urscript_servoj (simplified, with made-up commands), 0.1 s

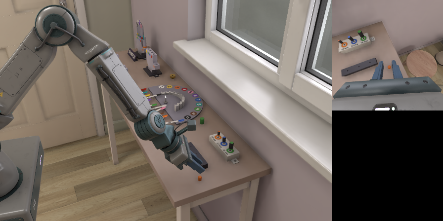R joints -19 41 -32 113 125 19 67, 669 -61 59, 64 -6 -77, -11 -99 -1, 24. Torso joints 481. Camera 419 -785 772, 17 82 -55, 98 -22 -3
servoj([-0.3384, 0.7243, -0.5594, 1.9663, 2.1887, 0.3366, 1.1724])
rq_move(200)
set_torso([0.481])

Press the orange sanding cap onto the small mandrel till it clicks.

servoj([-0.3564, 0.7674, -0.5856, 1.9691, 2.2437, 0.3747, 1.1407])
